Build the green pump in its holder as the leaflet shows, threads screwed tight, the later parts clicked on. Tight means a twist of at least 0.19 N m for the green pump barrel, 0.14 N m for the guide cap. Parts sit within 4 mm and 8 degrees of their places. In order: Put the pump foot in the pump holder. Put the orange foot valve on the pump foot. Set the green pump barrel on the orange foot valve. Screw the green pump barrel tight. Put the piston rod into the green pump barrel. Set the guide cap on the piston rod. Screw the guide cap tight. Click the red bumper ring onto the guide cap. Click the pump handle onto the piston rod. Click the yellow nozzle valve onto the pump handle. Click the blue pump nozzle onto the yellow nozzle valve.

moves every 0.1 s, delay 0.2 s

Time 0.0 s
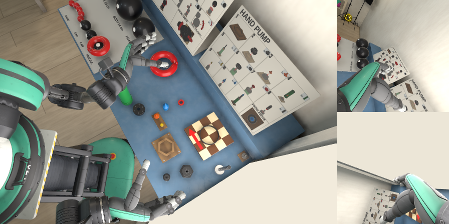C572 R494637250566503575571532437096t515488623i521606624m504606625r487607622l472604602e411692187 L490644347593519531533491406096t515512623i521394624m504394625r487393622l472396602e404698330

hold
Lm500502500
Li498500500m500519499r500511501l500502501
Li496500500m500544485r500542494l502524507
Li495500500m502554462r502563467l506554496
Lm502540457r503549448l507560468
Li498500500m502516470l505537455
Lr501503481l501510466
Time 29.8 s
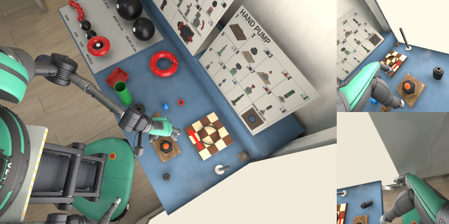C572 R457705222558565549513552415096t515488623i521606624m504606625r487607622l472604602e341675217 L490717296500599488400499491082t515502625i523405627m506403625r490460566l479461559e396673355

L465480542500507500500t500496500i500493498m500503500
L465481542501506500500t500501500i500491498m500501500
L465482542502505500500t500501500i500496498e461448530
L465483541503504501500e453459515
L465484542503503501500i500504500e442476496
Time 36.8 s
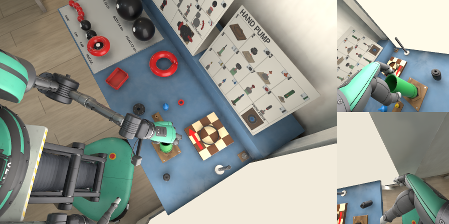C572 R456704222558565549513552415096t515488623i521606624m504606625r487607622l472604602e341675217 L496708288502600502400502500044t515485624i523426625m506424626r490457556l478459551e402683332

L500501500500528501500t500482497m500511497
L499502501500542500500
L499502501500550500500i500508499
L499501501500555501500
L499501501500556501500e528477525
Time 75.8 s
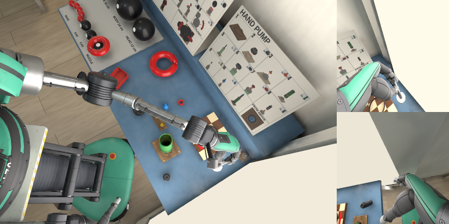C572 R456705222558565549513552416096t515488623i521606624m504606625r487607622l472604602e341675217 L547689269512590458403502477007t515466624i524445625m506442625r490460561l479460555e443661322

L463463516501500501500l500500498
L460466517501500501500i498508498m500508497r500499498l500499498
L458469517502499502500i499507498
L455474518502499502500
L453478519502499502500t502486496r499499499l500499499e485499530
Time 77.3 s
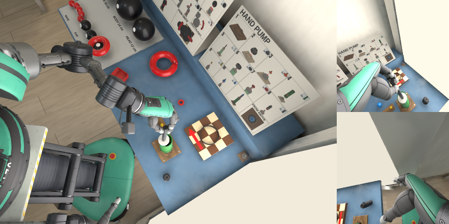C572 R456705222558565549513552415096t515488623i521606624m504606625r487607622l472604602e341675217 L495664289512593465404501472006t515466624i524446625m507443625r490458556l478458551e420666354

hold
hold
L500501499502500498500
L499501497503500496500
L498501497503500496500
L499502498502500497500
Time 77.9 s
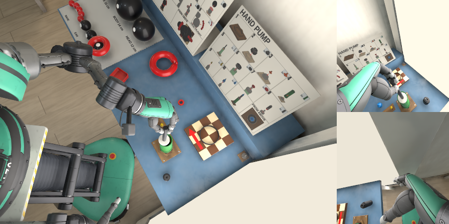C572 R457705222558565549513552415096t515488623i521606624m504606625r487607622l472604602e341675217 L495665289514594467404504472006t515466624i524446625m507443625r490458556l478458551e420666354

L500502500
hold
L500500500
hold
hold
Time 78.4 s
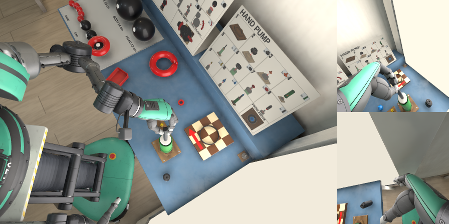C572 R456705222558565549513552415096t515488623i521606624m504606625r487607622l472604602e341675217 L495666289516594469404507472006t515466624i524446625m507443625r490458556l478458551e419666354

L500502500501500500500
L500505500
L500507500
L500506500
L500505500
L499504500m499509496r500499500
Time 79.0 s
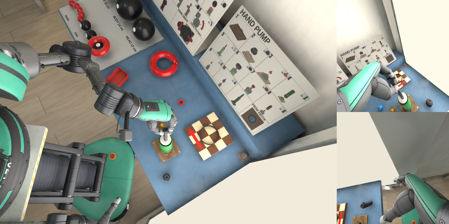C572 R456705222558565549513552415096t515488623i521606624m504606625r487607622l472604602e341675217 L495668289516594470404507472006t515466624i524446625m507443625r490458556l478458551e418667355

hold
L500500500
Lt501488497i499505498m500507497
Lt501491497i499504498m500506497
L500501500
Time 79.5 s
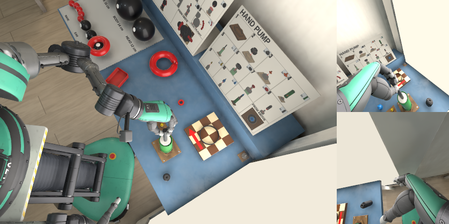C572 R456704222558565549513552415096t515488623i521606624m504606625r487607622l472604602e341675217 L495669289516594470404507472006t515466624i524447625m506443625r490457556l478458551e417667355

L500510500
L500520500t500490497
L500526500
L500527501
L499527500
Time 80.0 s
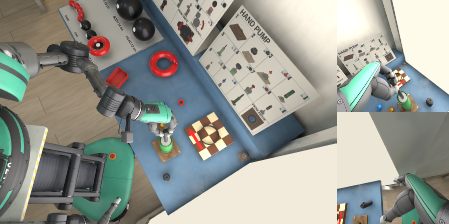C572 R456705222558565549513552415096t515488623i521606624m504606625r487607622l472604602e341675217 L495674288516594470404507472006t516466624i524446625m507443625r490457556l478458551e414668356

L500527500
L500527500
L500527500
L500527500
L500524500
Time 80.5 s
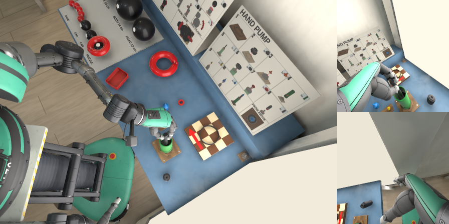C572 R456704222558565549513552415096t515488623i521606624m504606625r487607622l472604602e341675217 L495687289516594470404507472006t516466624i524446625m507443625r490457556l478458551e408670356

L500518500
L500511500
L500507500e498499502
L500506500e499499502
Le499499501
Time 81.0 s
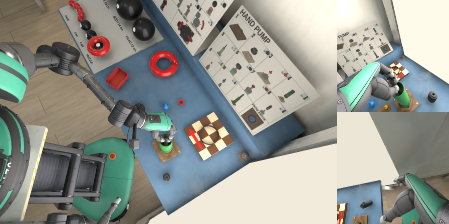C572 R456704222558565549513552415096t515488623i521606624m504606625r487607622l472604602e341675217 L495698289516594470404507472006t516466624i524446625m507443625r490457556l478458551e404671356

hold
Lt500488497m499507497
Lt500487496i499505498
Lt500490497i499504499m500506498
L500501500500498500500t500497499i499501499m500502499
L499500500t500501500i500499500m501500500
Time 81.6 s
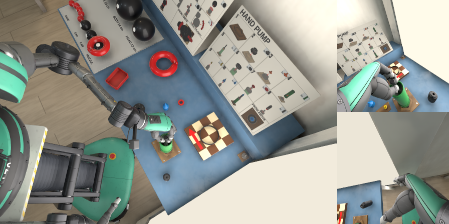C572 R456705222558565549513552415096t515488623i521606624m504606625r487607622l472604602e341675217 L495699289516594470404508472006t516466624i524446625m506443625r490457556l478458551e404671356

L499500500500498500500t500502500i500499500m500499500
Lt500502500i500498500m500498500
Lt500502500i500498500m500497500
Lt500505500i500493500m500493500r500501501l500501501
Lt500510500i500486500m500489500r500500503l500502504
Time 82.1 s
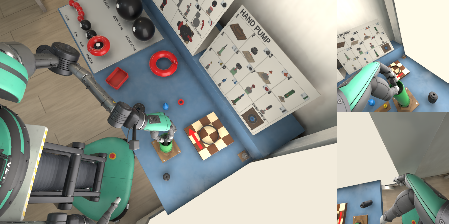C572 R456705222558565549513552415096t515488623i521606624m504606625r487607622l472604602e341675217 L495699289517594470405508469012t516469624i524444625m507440625r490457556l478458551e404672355

Lt500507500r500501504l500501503
Ll501501505
Lt499499500i500499500m499500500r500503504
L500491501t499504500i500495500m500495500r500502504l501501504
L499477503t500510500i500489500m500490500r500502503l500500502
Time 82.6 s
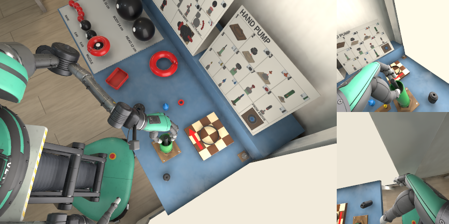C572 R456704222558565549513552415096t515488623i521606624m504606625r487607622l472604602e341675217 L495699289517594470405508469032t515477624i524430625m506430625r490459561l479461557e404672355

L497469505t500515500i500485500m500485500r500500502l500500502
L494470508501500501500t500517500i500483500m500483500r500500502
L489482516502500502500t500518500i500483500m500483500
L483497525504500502500t500514500i500487500m500487500r500499501e486485524
L477513533505500503500
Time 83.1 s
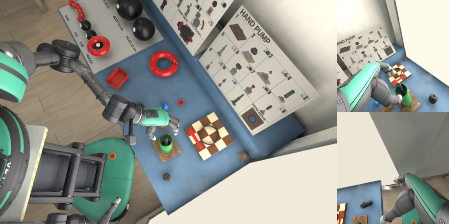C572 R457705222558565549513552416096t515488623i521606624m504606625r487607622l472604602e341675217 L493687292517594471405507469073t515497624i524408625m506408625r490460565l479461560e405669359

L474522536505499503500
L474528536505499503500
L475532535506499503500
L476535533506498504500
L477536532506498504500
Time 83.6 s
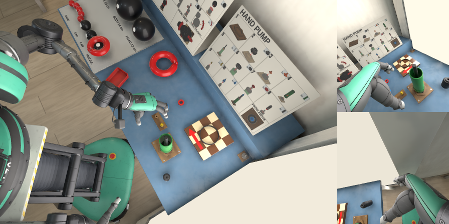C572 R456704222558565549513552416096t515488623i521606624m504606625r487607622l472604602e341675217 L480698310512597480405505469089t515505624i524401625m506401625r490460566l479461560e390657373

L478538530506497503500e480485509
L479540529506497503500e482490505
L480542528506497504500e484496500
L481543526506497504500e486502496
L483544522506497504500e489508492
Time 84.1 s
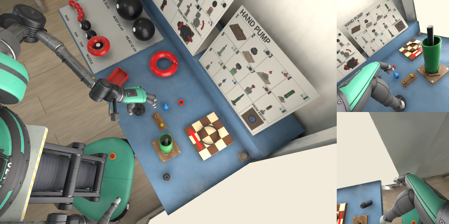C572 R456705222558565549513552415096t515488623i521606624m504606625r487607622l472604602e341675217 L470716324507599489406503466089t515505624i524401625m506401625r490460566l479461560e381651377

L485546517506497504500e492515489
L490539511505497503500e495516488
L494529506503497502500
L498516502
L499509501
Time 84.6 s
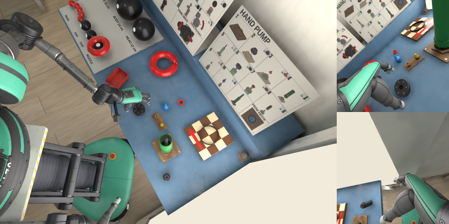C572 R456704222558565549513552415096t515488623i521606624m504606625r487607622l472604602e341675217 L462739334501600499408501461089t515505624i524401625m506401625r490460566l479461560e375657371

hold
hold
L501500500
hold
L501501500501500500500t500496500i500504500m500503500
L501507499501501500500t500491500i500509500m500509500
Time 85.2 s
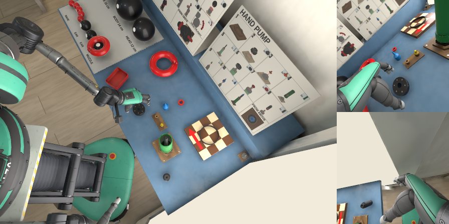C572 R456705222558565549513552415096t515488623i521606624m504606625r487607622l472604602e341675217 L462741335501600499408501460089t515505624i524401625m506401625r490460566l479461560e375658370

L502514499501501501500t500488500i500512500m500512500
L501518499t500488500i500512500m500512500
L501517499t500488500i500512500m500512500
L500514500t500495500i500502500m500502500
L500510500t501485499i499507500m500507499r500500498l500500498
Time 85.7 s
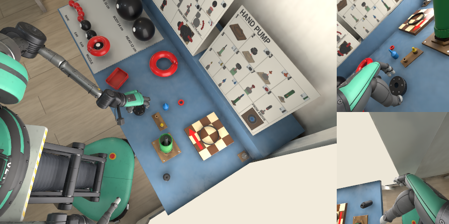C572 R456705222558565549513552415096t515488623i521606624m504606625r487607622l472604602e341675217 L463747335500600500408500461060t515491624i524416625m506415625r490460566l479461560e376661368

Lt502474495i499512498m500511497r500500497
Lt502470494i499516498m500515497l501500497
Lm500514497r500500497
Lt503471494i498517498m500515497r500500497l501499497
Lt502474495i498515498m500513497
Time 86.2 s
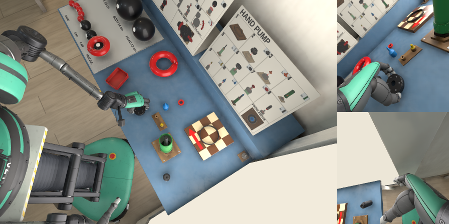C572 R456704222558565549513552415096t515488623i521606624m504606625r487607622l472604602e341675217 L463750335500600500408500461051t515486624i524419625m506419625r490460563l479461557e376663366

Lt502478496i499512499m500511498r500500497l500500498
Lt502481497i499510499m500509498l500500498
Lt502483498i499509499m500508499r499499497l500500498
Lt502485498m500507499l500499498
Li499508499
Lt502486498r500499499l500499499
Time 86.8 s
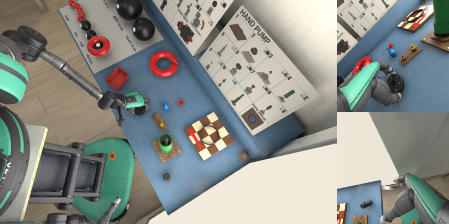C572 R456704222558565549513552415096t515488623i521606624m504606625r487607622l472604602e341675217 L463750335500600500408500461052t515487624i524420625m506419625r490459557l479459552e376663366

Lt502485498i499509499l500499499
L500499499t502482498i499510499m500508499r500499499
L501488498t502481497m500509498r500499499
L503475497t502480497i499511499r500499499e503490510
L507462494e506487513
L511454490t501481497i499510499e509489511
L514449486e512493508
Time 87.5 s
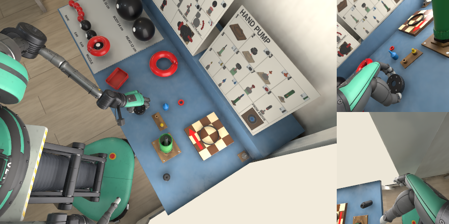C572 R456704222558565549513552415096t515488623i521606624m504606625r487607622l472604602e341675217 L464744334500600501408500461052t515487624i524420625m506420625r490457556l478458551e376661368

L515449483e515497505
L516450481e518502501
L517450480t501482498e521506497
L518452478e525510493
L519454475500501500500
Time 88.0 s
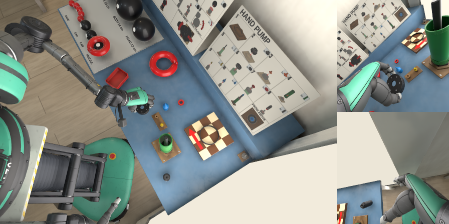C572 R456705222558565549513552415096t515488623i521606624m504606625r487607622l472604602e341675217 L471718326500600501408501461052t515487624i524420625m506420625r490457556l478458551e382658371

L521457472500502500500
L522459469500502501500t501482498i499509499m500507499
L524462466500503500500
L525466462500503500500
L526473459500503500500
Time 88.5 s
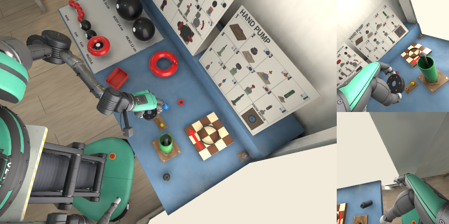C572 R456704222558565549513552415096t515488623i521606624m504606625r487607622l472604602e341675217 L482694310500600501407501463052t515487624i524420625m506420625r490457556l478458551e403668361

L526481458499504500500
L524493461499504500500t501484498
L519503468500503499500
L511508481500502499500
L504508493
